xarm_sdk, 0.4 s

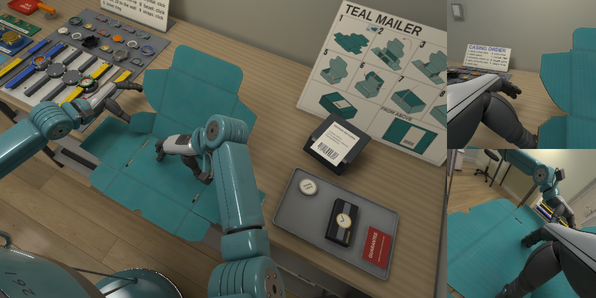R 456 -21 15, -7 4 -100, -3 100 4, 96, tips 16 -13 123, 21 105 125, 4 107 125. L 554 175 41, 48 -61 -63, -85 -49 -18, 96, tips 15 12 123, 21 -106 124, 4 -106 125. Base. Camera 208 -257 652, 47 21 -86, 47 -88 4
right.set_servo_cartesian([456.3, -21.1, 15.2, 177.5, -3.9, -178.1])
right.set_gripper_position(850)
right.move_thumb(16.4, -13.0, 122.6)
right.move_index(21.0, 104.6, 124.6)
right.move_middle(4.5, 106.5, 125.3)
left.set_servo_cartesian([553.7, 174.8, 40.6, -164.3, -48.9, -72.0])
left.set_gripper_position(850)
left.move_thumb(15.3, 11.9, 123.0)
left.move_index(21.2, -105.7, 124.2)
left.move_middle(4.1, -106.2, 125.3)
base.move(0.0, 0.0, 0.0)

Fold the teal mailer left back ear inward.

right.set_servo_cartesian([456.9, -23.5, 3.0, 178.8, -4.5, -178.3])
right.move_thumb(10.0, -10.0, 122.7)
right.move_index(21.2, 105.6, 124.3)
right.move_middle(1.6, 107.1, 126.2)
left.set_servo_cartesian([533.0, 121.2, 51.4, -164.6, -48.9, -59.8])
left.move_thumb(15.6, 12.5, 122.8)
